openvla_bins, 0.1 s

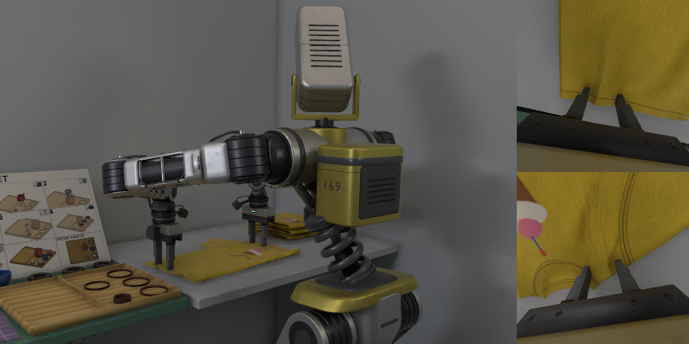R -1 234 1728, -1 99 11, -71 -8 69, 44. L -267 260 1455, -1 99 11, 71 9 -70, 46. Base. Camera 432, 1 -99 -11

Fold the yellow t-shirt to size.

128 128 127 128 128 128 100 129 128 127 128 128 128 103 128 128 128
